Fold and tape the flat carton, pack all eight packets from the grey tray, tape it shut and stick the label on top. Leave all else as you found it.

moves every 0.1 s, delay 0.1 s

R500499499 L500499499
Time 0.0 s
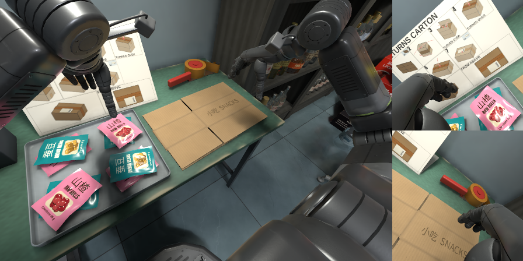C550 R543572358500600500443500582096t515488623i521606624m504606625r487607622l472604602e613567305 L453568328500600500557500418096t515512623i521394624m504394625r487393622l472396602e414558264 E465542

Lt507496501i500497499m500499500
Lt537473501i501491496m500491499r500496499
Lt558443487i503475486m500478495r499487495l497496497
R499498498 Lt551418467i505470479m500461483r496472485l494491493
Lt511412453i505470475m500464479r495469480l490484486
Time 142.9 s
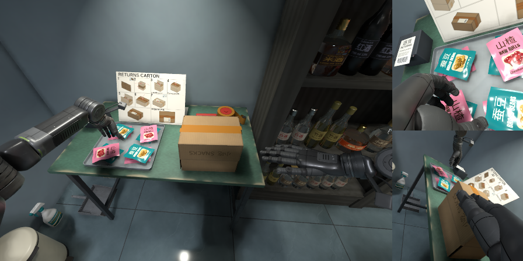C544 R571614318474596510418472550030t556604575i527644597m504654602r483645598l460623585e632585233 L408639384513598483541479411050t554461619i523392621m504402628r487409623l471415609e391577294 E502543

Lt486456467i502486487r497467479l493476484
Lt488480485i501493493m500489491l496485488
Lt493494496m500492492r499495495l498492493
Lt497498500l499495495
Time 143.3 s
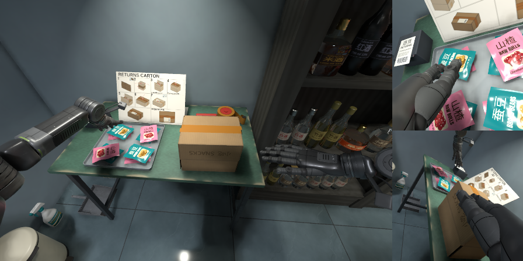C544 R571614318474596510418472550030t556604575i527644597m504654602r483645598l460623585e632585233 L408639384513598483541479411027t559398574i526359599m504352608r483357600l462383591e391577294 E502543

R500498499 L499498499i500499499l499496496
Re501502501 Le498503500
Re502505502 Lt498500500e497506500
Re503508502 L500499499t500501500e496509500
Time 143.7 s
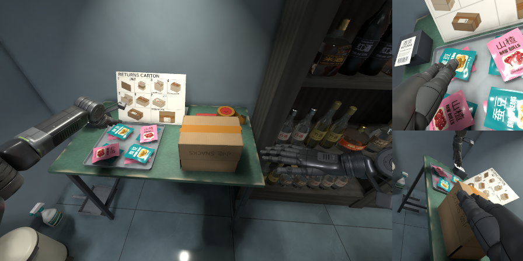C544 R571614318474596510418473550030t556604575i527644597m504654602r483645598l460623585e632584233 L408638384513598483541479411029t556396574i527357597m504347602r482355598l460377585e391577294 E502543

Re503508503 Lt501500500e496510500
Re504509503 Lt501500500e495512500
Re504510504 L500498499e495513501
Re504511504 Le495514501
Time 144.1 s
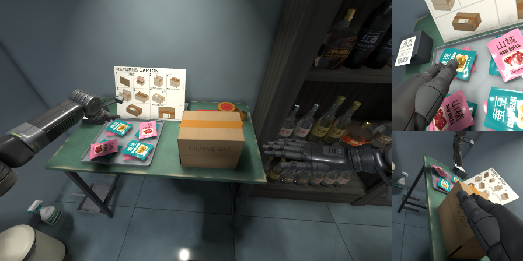C544 R571607317474596510418473550030t556604575i527644597m504654602r483645598l460623585e633581233 L408631383513598483541479411029t556396574i527357597m504347602r482355598l460377585e389575293 E502543

Re503511504 Le495514501
Re503511504 Le496513502
Re503511504 L500499500e496513502
Re502510504 L500499500e497511502
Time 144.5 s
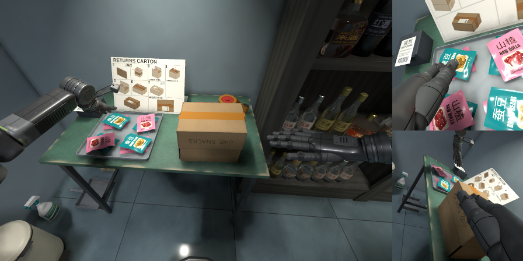C545 R571598315474596510418472550030t556604575i527644597m504654602r483645598l460623585e634576232 L408622381513598483541479411029t556396574i527357597m504347602r482355598l460377585e387571291 E502543

Re502509503 L500500499e497510502
R500500499 Le498507501
L500501499
hold
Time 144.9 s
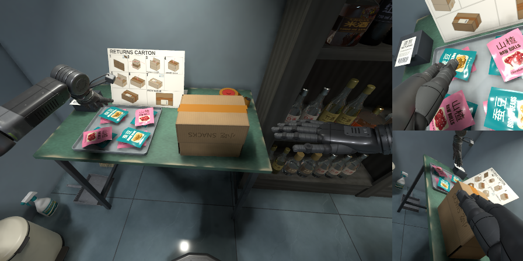C546 R570591312474596510418473550030t556604575i527644597m504654602r483645598l460623585e635573231 L408615378513598483541479411029t556396574i527357597m504347602r482355598l460377585e386568290 E502543

hold
hold
hold
hold
R500502506495503505500 L507498496501500494500
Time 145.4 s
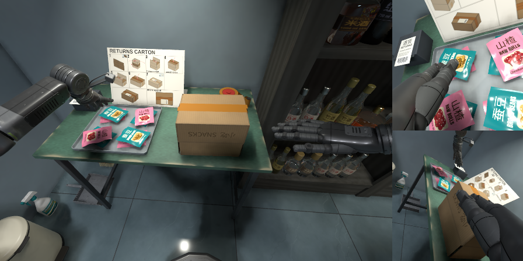C546 R570591312474596510418472550030t556604575i527644597m504654602r483645598l460623585e635573231 L408615378513598483541479411029t556396574i527357597m504347602r482355598l460377585e386569290 E502543

R499504512490506510500 L515497492502501487500
R500506516487508513500 L518496489502501484500
R499506515487509513500 L518496489502501483500
R499506515487509513500 L518496490502501483500
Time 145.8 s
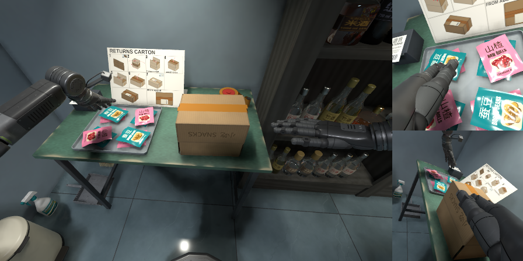C546 R570592316464593501425470558030t556604575i527644597m504654602r483645598l460623585e635572234 L413615376526595485537476410029t556396574i527357597m504347602r482355598l460377585e384570287 E502543

R499506514487509513500 L518497490502501483500
R500506515487508513500 L519497490502501483500
R500507515488508513500 L519497489502501483500
R500507514488508513500 L519497490502501483500
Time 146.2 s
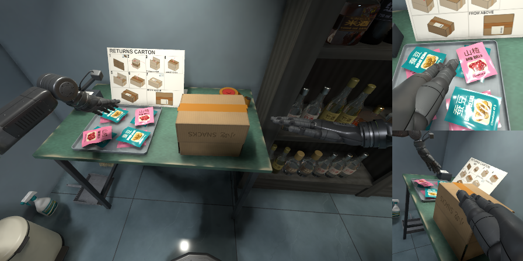C546 R569595322446584490439470573030t556604575i527644597m504654602r483645598l460623585e633579239 L422613372548587487529470409029t556396574i527357597m504347602r482355598l460377585e380573281 E502543

R499507513487509513500 L518497490502501483500
R499506514487509513500 L518497490503501483500
R499507514487508512500 L519497489503501484500
R500507514487508512500 L519498489502501484500
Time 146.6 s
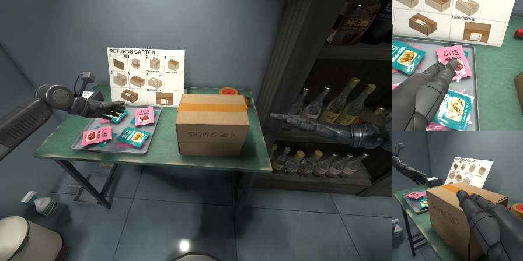C546 R568597328430570483453474585030t556604575i527644597m504654602r483645598l460623585e630585242 L430612368567574489520468408029t556396574i527357597m504347602r482355598l460377585e378576276 E502543

R499507514487508513500 L520497490502501483500
R499507514488509513500 L520498490502501483500e496508490
R499507513488509513500 L520498490502501483500
R499508512487508513500 L519498490502501483500
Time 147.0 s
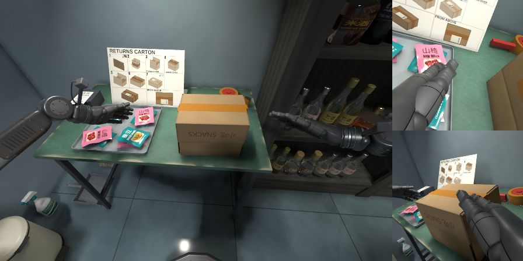C546 R567599334417552481468483593030t556604575i527644597m504654602r483645598l460623585e627590245 L439610364581557490511467406029t556396574i527357597m504347602r482355598l460377585e376579272 E502543

R499507513487508513500 L519497490502501483500
R498507513487508513500 L520498489502501483500
R499507513487509512500 L520498490502501484500
R499508513487509512500 L521498490502501484500
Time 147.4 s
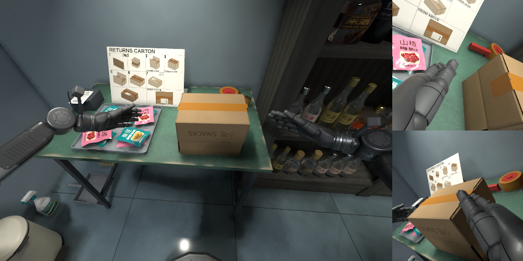C547 R567601339407532483481496598030t556604575i527644597m504654602r483645598l460623585e624595247 L447608360592537490502468405029t556396574i527357597m504347602r482355598l460377585e376584268 E502543

R498507512488509513500 L521498490502501483500
R498507512488508513500 L521499490502501483500
R497508512487508512500 L521499491502501484500
R492511514487507511500e494505506 L524503494501501486500
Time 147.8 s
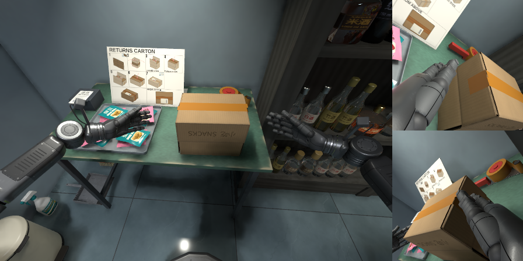C547 R566604345401512490492512599030t556604575i527644597m504654602r483645598l460623585e621599247 L456607357598515489494472404029t556396574i527357597m504347602r482355598l460377585e380593265 E502543

R486515516488506509500 L527508499498501489500
R475521519489504506500 L534518508494500493500
R469525520489502503500 L536524514492500497500
R477517514493501500500 L525517511494500500500
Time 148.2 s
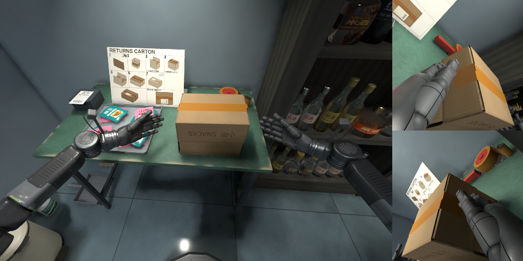C546 R560610352400498498497528596030t556604575i527644597m504654602r483645598l460623585e617602252 L467610357599499488489471405029t556396574i527357597m504347602r482355598l460377585e388603266 E502543

R491506506 L509506504
hold
hold
hold
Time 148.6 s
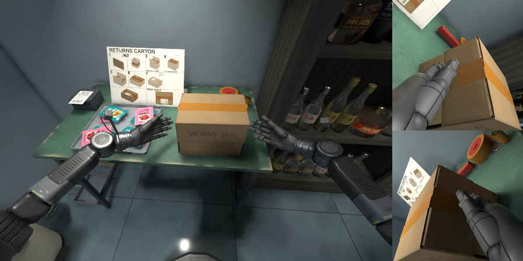C546 R554615356400498499498534594030t556604575i527644597m504654602r483645598l460623585e614604255 L474615359599498489488466407029t556396574i527357597m504347602r482355598l460377585e392605270 E502543

hold
hold
hold
R500499499 L500499499
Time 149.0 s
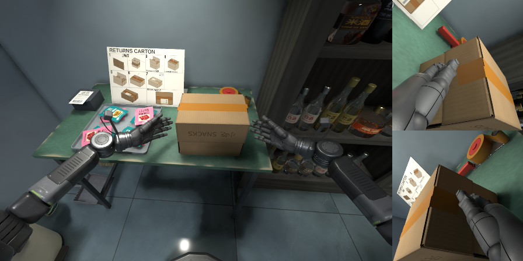C546 R554615356400498499498534594030t556604575i527644597m504654602r483645598l460623585e614604255 L474615359599498489489466407029t556396574i527357597m504347602r482355598l460377585e392605270 E502543

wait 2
R495500500500499500500 L506500499e501499502
R489501500 L513501498500499499500e503500503
R486501501500499500500 L517501497
R486500501500499500500 L517501497
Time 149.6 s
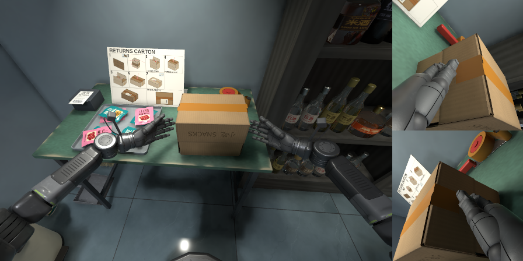C546 R552616356400498498497534594030t556604575i527644597m504654602r483645598l460623585e613605256 L477616359599497489489466407029t556396574i527357597m504347602r482355598l460377585e392605271 E502543

R486500501 L516501498500499500500
R486501500500499500500 L515501498
L510500498
R496499499m500499501
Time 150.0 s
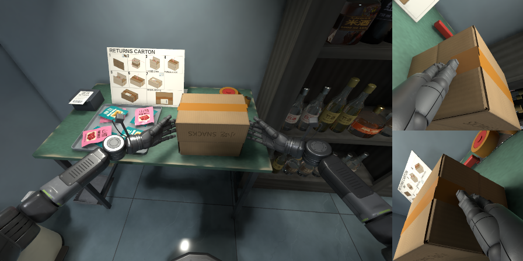C546 R547616357400498497497534594031t556604575i527644597m505656599r483645598l460623585e611606258 L483616359600497491491466407031t556396574i527357597m505344599r482355597l460377585e394606272 E502543

R497499498500499501500m499497503
Rm499496504 Lm499503504
Rm499496505 Lm498504504
R498494499m498497504 L501493499
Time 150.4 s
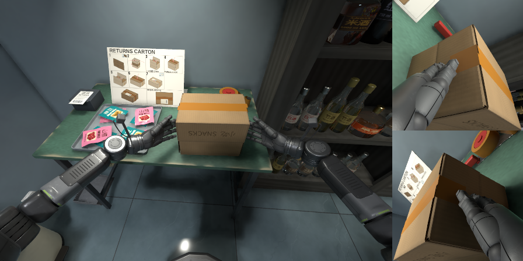C546 R546616357400498498497534594031t556604575i527644597m505656598r483645598l460623585e611606258 L483616359600498491491466406031t556396574i527357597m505344599r482355597l460377585e394606272 E502543

R498483499498499500500m498496505 L501483499498501499500m498504504
R496475499496499500500m499494506 L499475499496501500500m500505505
R493472497494499501500m501494507 L495473498495502500500m501504504
R487475495493499501500 L491475497493502500500m501504504
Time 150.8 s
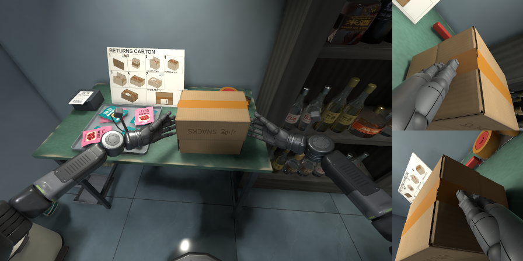C546 R546610357400498498497538593031t556604575i527644597m502655600r483645598l460623585e614603258 L483610359600498492492462408030t556396574i527357597m503345600r482355597l460377585e391602273 E502543

R483476494492499501500m502495506 L487478496491503500500m502503504
R480478492491500501500m502494507 L484478495490503500500m502502503
R479479492490500501500m502494507e510479509 L483479495490503499500m502503504
R481480494489500501500m502494507e508479512 L485480497489503499500m502505506
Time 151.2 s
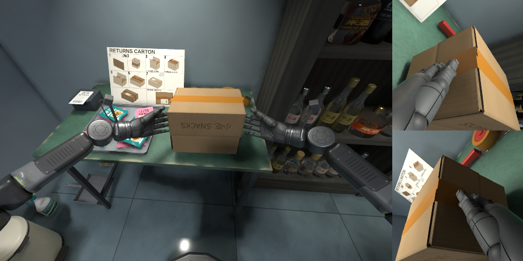C546 R539601355400497500499551586030t556604575i527644597m504654601r483645598l460623585e620593261 L476600358600497491490449414031t556396574i527357597m503344598r482355597l460377585e383590274 E502543

R485481498487499502500e504481514 L488481500487503500500
R489483502485499502500 L493483504485502500500m503505507
R493485507483499502500 L497485508484502500500m502506507
R496487510482499502500 L501487511482502500500m502507509
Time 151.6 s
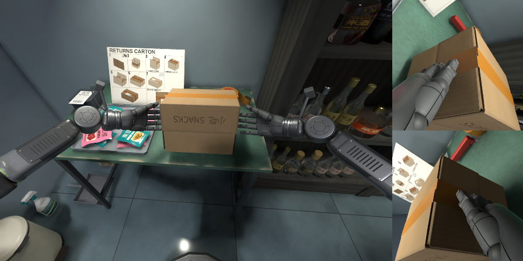C546 R535595355400496502499565576030t556604575i527644597m504653602r483645598l460623585e621587265 L472595359599496490490435424031t556396574i527357597m504344599r482355597l460377585e381585276 E502543

R497487512481498502500m501495505 L503486512481502500500m501508508
R498487513480498502500 L504487512480502500500m501506507e511485522
R498486513480499503500 L504487512480502500500m501505506
R497489509485499503500 L504489509485501499500m501506507
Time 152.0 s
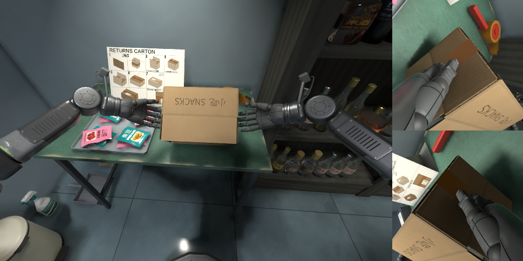C547 R535590361400496503498583556030t556604575i527644597m505654602r483645598l460623585e619582273 L472591365599495491491417445030t556396574i527357597m505346601r482355597l460377585e384579283 E502543

R497493504493499502500 L503492504492501499500
Lm500509509
hold
hold
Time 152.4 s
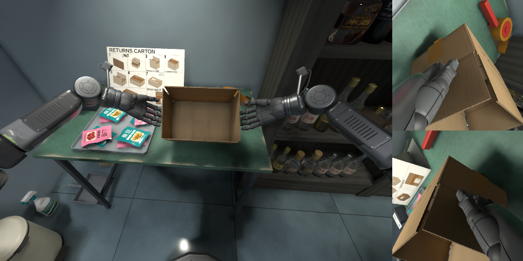C547 R535589363400495504498588547030t556604575i527644597m505654601r483645598l460623585e617579277 L472589367600496492492412454029t556396574i527357597m505347602r482355597l460377585e387575288 E502543

Lm500506505
hold
Rm500494507
Lm500507507
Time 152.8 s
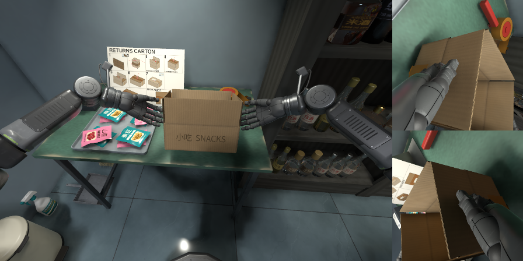C547 R535589363400496504498588547030t556604575i527644597m505654601r483645598l460623585e617579277 L472589367600496492492412454029t556396574i527357597m504348602r482355597l460377585e387575288 E502543

hold
Rm500493507 Lm500506507
Lm500507507
Lm500506507
